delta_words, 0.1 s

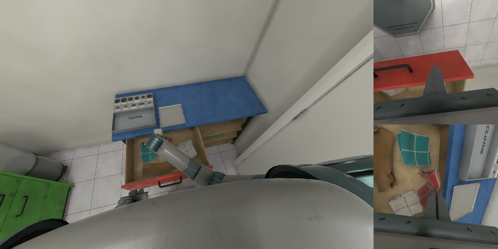R -158 788 385, -6 86 52, -10 -52 85, 4. L -261 856 75, -9 92 38, -98 -1 -21, 0. Base. Head -12 58. Camera 1607, 0 85 53, 100 0 0

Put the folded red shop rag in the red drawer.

R left 3 down 20 away 9 tipaway 1 close 2 L down 7 away 1 tipaway 1 B500500500
